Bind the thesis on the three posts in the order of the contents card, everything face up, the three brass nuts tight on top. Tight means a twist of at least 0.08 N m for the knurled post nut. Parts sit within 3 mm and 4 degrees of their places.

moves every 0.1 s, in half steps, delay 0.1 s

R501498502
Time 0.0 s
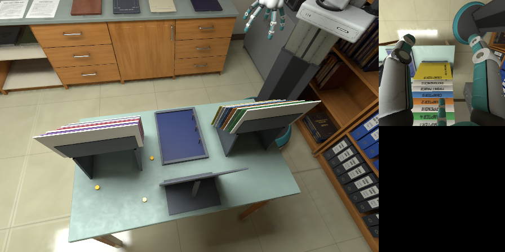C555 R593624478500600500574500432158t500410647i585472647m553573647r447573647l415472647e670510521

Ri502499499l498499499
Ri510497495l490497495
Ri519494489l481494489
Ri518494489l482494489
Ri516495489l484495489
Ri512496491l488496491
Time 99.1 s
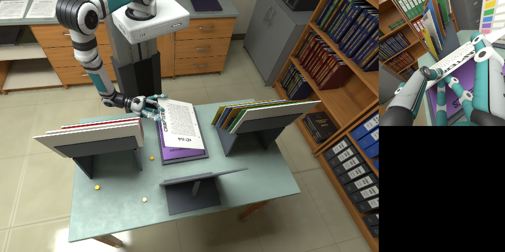C555 R481708412597519487479597486000t500491646i589471645m506505646r495505644l410471645e419594417

Rt501521485
Rt501521485
Rt501521485
Rt501521485
R499498503t501521485
Rt501521485
Rt501521485
Rt501521485
Rt501521485
R503502503t501521485
R506508506t501521485
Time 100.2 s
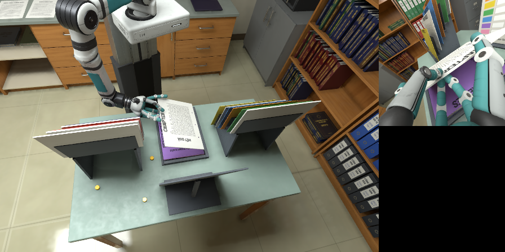C555 R481708412597519487479597486000t500491646i589471645m506505646r495505644l410471645e419594417

R508508506t501521485
R506506504t501521485
R503506503499498498500t501521485
R503506503t501521485
R503506501499500498500t501521485
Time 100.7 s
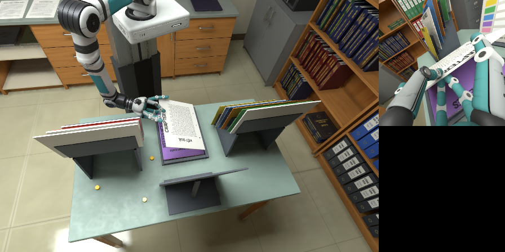C555 R483710413598518488480597485000t500491646i589471645m505505646r495505644l410471645e420597416

R501504502t501521485
R501504504t501521485
R501506504502500499500t501521485
R499512503503500501500t501521485
R496516501503500501500t501521485
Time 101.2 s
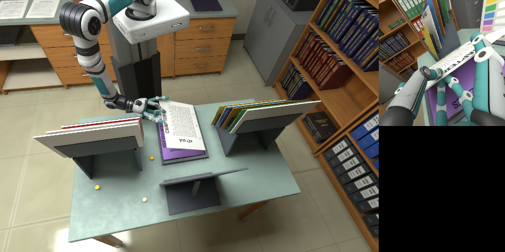C555 R483713413597519488480597487000t500491646i589471645m506505646r495505644l410471645e420600416

R494520500503500503500t501521485
R491522499504500505500t501521485
R494526500504502507500t501521485
R494530502502502508500t501520486
R496534501503500510500t501520486
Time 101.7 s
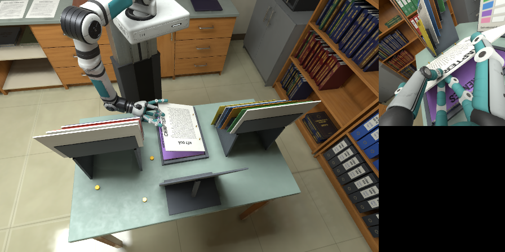C555 R482719413596523488475596490000t500491646i589471645m506505646r495505644l410471645e419604416

R496536501503500510500t501520486
R496534501503502510500
R496528501503502510500
R498518501
hold
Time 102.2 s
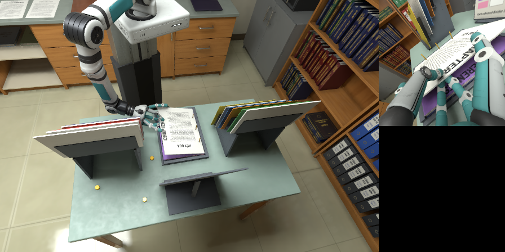C555 R480728412594531488468595493000t500492645i589471645m506505646r495505644l410471645e420607416

R501500502499500503500t501519487m487484486r512485488
hold
hold
R501502502502500508500
R501504502502502514500
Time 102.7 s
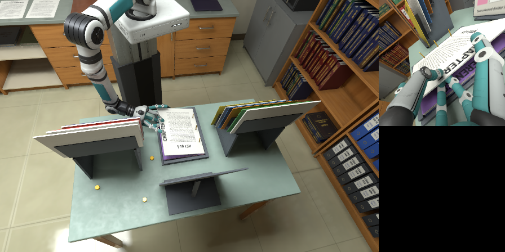C555 R480729412594533489466594493000t500492645i589471645m506506646r495506645l410471645e420606416

R501506502504502518500t501518487m486483485r512485486
R501508502504502520500
R501508502505502522500t501518488r512484486
R501508502505500522500t501517488
R501508502504500520500t501517489m486482484r512483485
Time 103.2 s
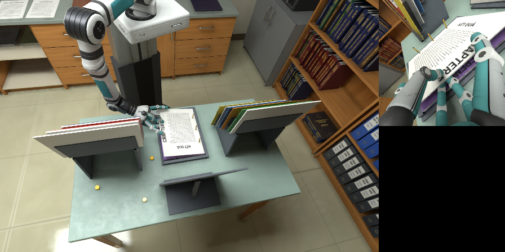C555 R480732412587549489451587498000t500493645i589471645m506507647r495507645l410471645e425599414

R501506502503500516500t501513492m489486488r510486489
R501502504501500510500t500504498m496495497r504495497
Rt500499500m500499500r500499500
Rm500500499r500500499
Rt500499500m500499499r500499499
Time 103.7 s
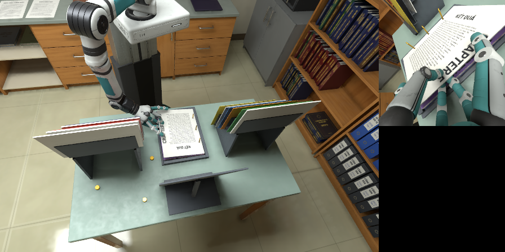C555 R480734412582557490443582499005t500491645i589471645m507509648r494509647l410471645e427596414

Rt500499500m500499499r500499499
Rt500496500i502499499m501501499r499501499l499499499
Rt500492500i509497495m504505498r496504498l492497495
Rt500491501i513496493m504505498r496505499l487496492
Rt500496501i517494489m503505499r496505500l487496492
Rt500499501i514495491m501502500r496505501l487496491
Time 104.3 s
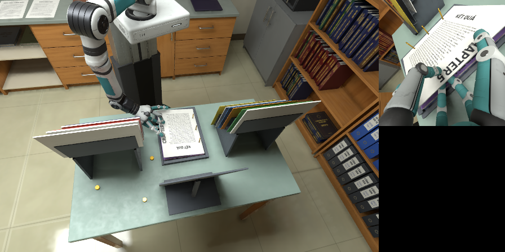C555 R480734412582557490443582499016t500483646i599468640m510513646r492511644l401468640e427596414

Ri510497492m499500501r496505502l489496492
R501500502i506498495r496505503
Rr496505503l496499496
Rr497505503
R499500504i501500499r497505503l497499497
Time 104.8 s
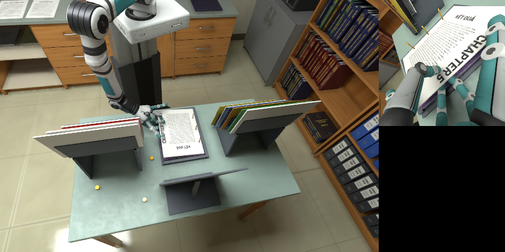C555 R480733412581557490442582500018t500483646i612464630m510514647r490513645l390464632e427596414

R486500509r497505503
R470500516r497505503
R460498519r498504503
R458494520
R470482516r500501501
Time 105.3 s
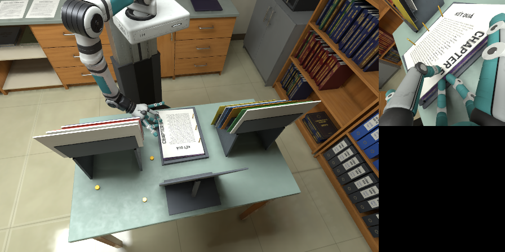C555 R473733415582557490443582499022t500483646i613464629m510514647r487519649l389464631e419596417

R485468511r502497498
R504458505497494503500r503496498
R521452500496488506500r502496498
R537446490493480511500
R550444486490474514500
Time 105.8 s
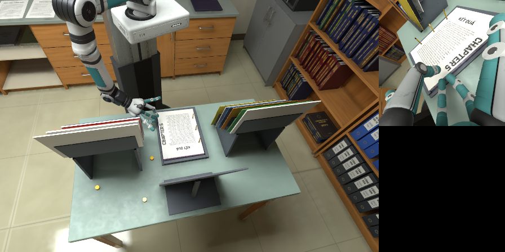C555 R472725417581559492441581496019t500483646i613464629m510514647r489515647l389464631e420587418

R558442483486472515500
R560440483486470515500
R558438483486470515500
R560438485484470516500
R560438485484472516500
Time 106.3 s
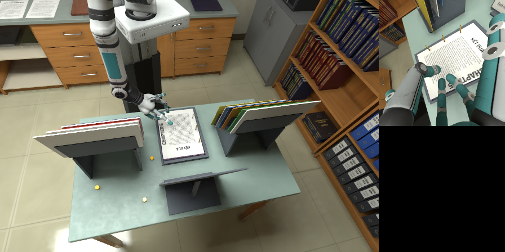C555 R488708412570571506434568468019t500483646i613464629m510514647r489514647l389464631e447561421

R562438484484472516500
R563440486484472516500
R565440487482472516500
R565440487482472516500
R565442487480474515500
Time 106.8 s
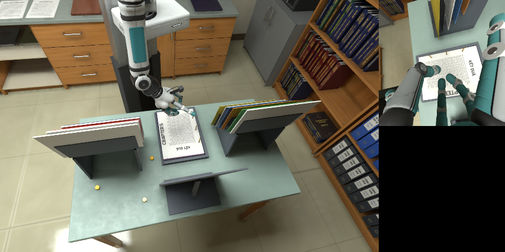C555 R505693407556582510437550441019t500483646i613464629m510514647r489514647l389464631e466543435

R567442487480474515500
R568444488480474515500
R568444488477476514500
R568446490477476512500
R570446490477474512500
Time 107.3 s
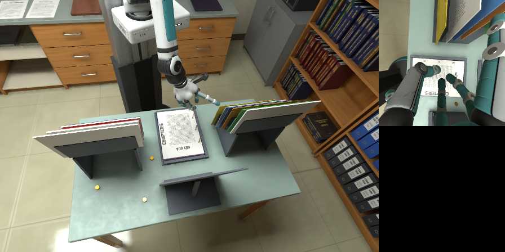C555 R523678404541591505448528419019t500483646i613464629m510514647r489514647l389464631e476533450

R570448490477474512500
R572450487474476511500
R572452487474476511500
R572454487476476510500
R572454487475476508500
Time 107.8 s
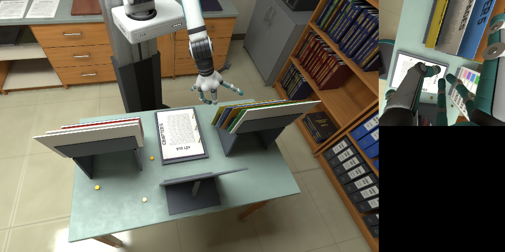C555 R541666400532595493465505406019t500483646i613464629m510514647r489514647l389464631e482530459

R573456487473476509500
R573458487473476509500
R573460487474476511500
R571460485474476511500
R571460485473476509500
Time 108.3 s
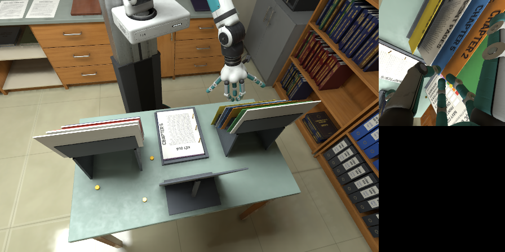C555 R564654395525594475491477403019t500483646i613464629m510514647r489514647l389464631e490531465

R565462487475478508500
R551470490481482506500
R534480493487488504500
R514490498492494502500
R502494499
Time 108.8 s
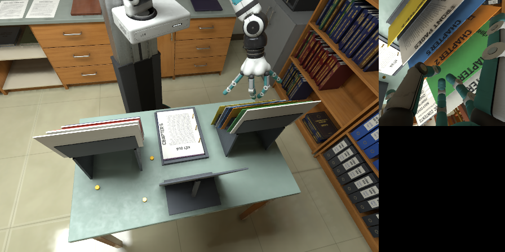C555 R578647392524590463508461408019t500483646i613464629m510514647r489514647l389464631e496533466

hold
hold
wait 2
R494498500
hold
R494498500
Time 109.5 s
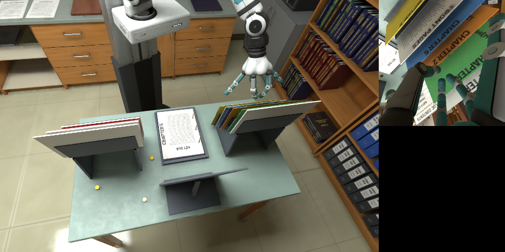C555 R578646392524590463508460409019t500483646i613464629m510514647r489514647l389464631e495533466

hold
hold
hold
R497516505
R495536510
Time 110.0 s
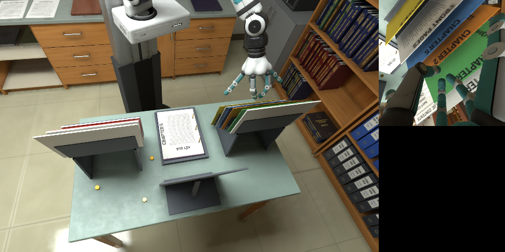C555 R578648392524590463508460409019t500483646i613464629m510514647r489514647l389464631e496533466

R494552515
R494556515
R495556512
R496546508
R496538506
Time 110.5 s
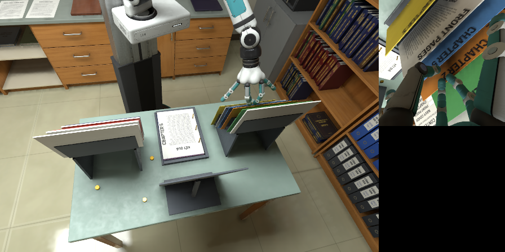C555 R577662395524590463508460409019t500483646i613464629m510514647r489514647l389464631e501538463

R496532508
R496526508
R496520506
R495510504
hold
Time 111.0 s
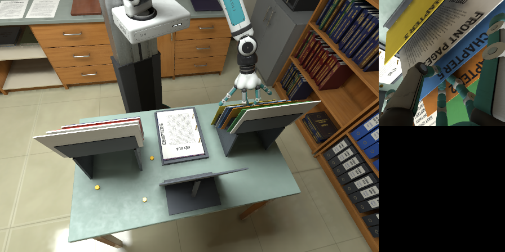C555 R577669396524590463509460409019t500483646i613464629m510514647r489514647l389464631e503540462

hold
R496498501t500501500m499498500r502498500l499500499
Rt500504501m497495500r504496500
Rr504495500
Rt500505500m497495500r504495500l498499498
Rt500506499m496495499r504495499
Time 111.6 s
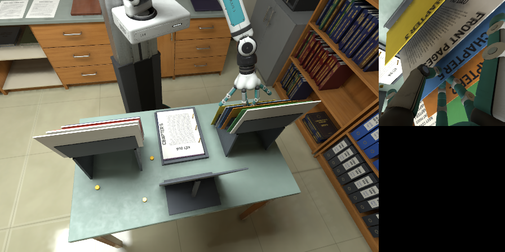C555 R577669396524590463508460409009t500487647i613464629m508510647r493510647l390464632e503540462

Rt500506499m496495499r504494500
Rt500505500m495494502r505494502
Rt500504497i499500501m496495497r505494498
Rt500512491i495501504m491489489r509489489l501501501
Rt500520484i494502505m486483482r514482482l505502504
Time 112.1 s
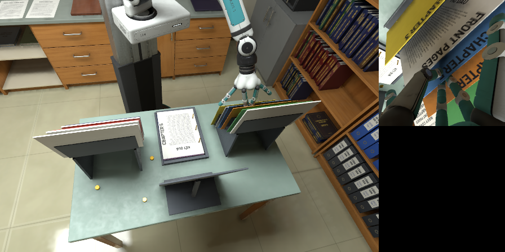C555 R577669396524590463509460409001t500491646i612464630m506506649r494506649l389464631e503540462

Rt500521484i494502505m486484483r514483482l507502506
Rt500520487i494502505m486483484l506502505
Rt500518488i494502505l504501503
Ri494502504l503501502
Ri494502504m486482484r514481484l503501502
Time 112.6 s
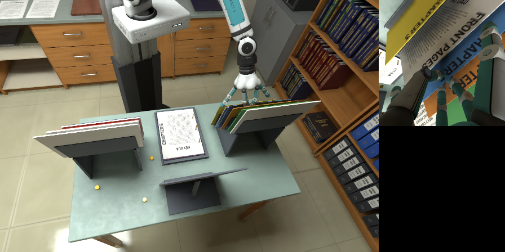C555 R577669396524590463509460409000t500494644i603466637m506507647r495507647l398467638e503540462

Ri494502504l502501501
Ri493502504l503501502
R497496499i493502504l504501502
Ri493502504l504501502
hold
